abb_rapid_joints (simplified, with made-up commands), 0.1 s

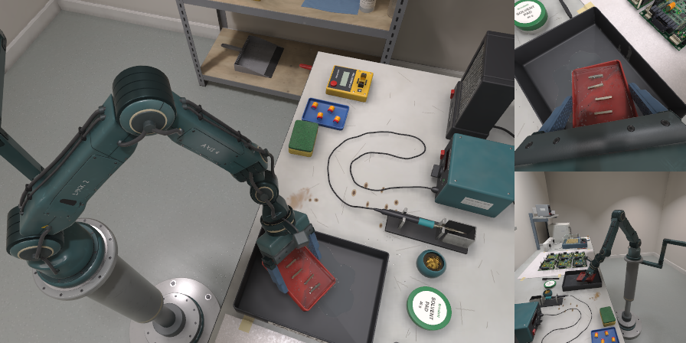R joints 9 44 113 35 10 -131, 422 -226 56, 6 -58 -81, -93 -32 16, 99. Camera 286 -428 892, 17 48 -86, 90 -43 -7
MoveAbsJ [8.8,44.4,113.1,35.0,10.2,-130.9], v10, fine, tool0;
g_MoveTo 99.2;

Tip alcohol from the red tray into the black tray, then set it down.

MoveAbsJ [8.7,44.6,113.6,35.2,9.1,-130.1], v20, fine, tool0;
g_MoveTo 95.6;
